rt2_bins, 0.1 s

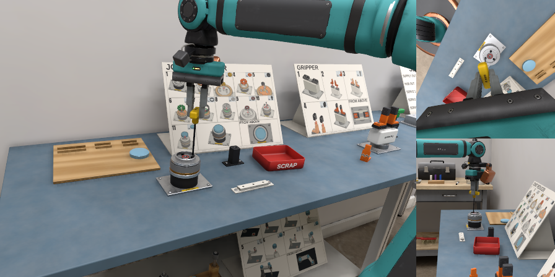R 479 131 1047, 0 0 -100, 69 72 0, 17. Camera -116 491 1258, 77 -52 -37, -53 -84 8

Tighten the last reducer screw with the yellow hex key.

0 128 128 127 128 128 147 237
